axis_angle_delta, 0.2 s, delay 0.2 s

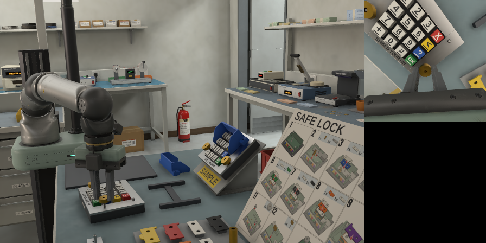R 745 181 63, 0 0 -100, 51 86 0, 24. Base. Camera 1634 119 428, -94 28 -21, 29 96 -3

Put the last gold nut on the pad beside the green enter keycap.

position: 0.0 -0.1 -0.9; rotation: 0.00 0.00 -1.00 5.0; gripper: 1.2
base: 0.0 0.0 0.0
